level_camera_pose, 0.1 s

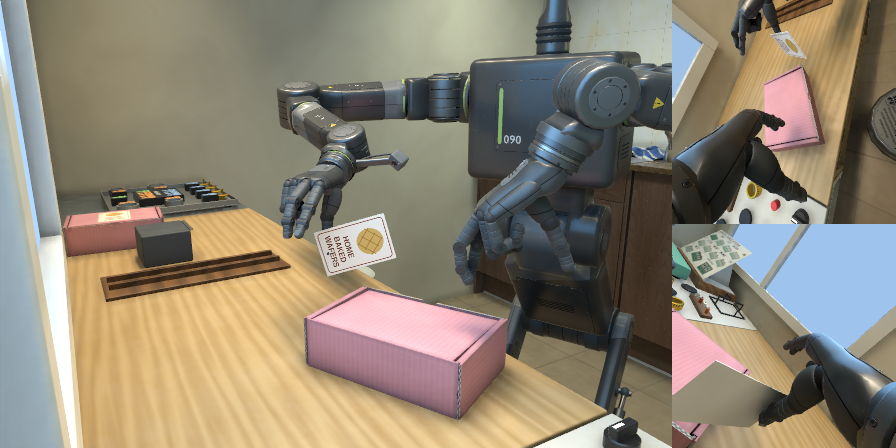R -43 221 776, -21 87 -45, -36 -50 -79, 96, tips 18 -13 122, 24 106 124, 7 106 125, -10 40 66, -21 39 60. L 218 222 633, 17 98 -5, 94 -18 -28, 96, tips 15 12 123, 24 -105 125, 7 -106 125, -10 -40 66, -21 -39 60. Base. Camera 1223, -1 24 97, 100 3 0
R489555444479587455464450421096t500500500i500500500m500500500r500500500l500500500 L555555408517598495594482472096t500500500i500500500m500500500r500500500l500500500 B500500500

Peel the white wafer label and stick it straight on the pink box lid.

Rt499500500i500499500 Lt500500501i500499500
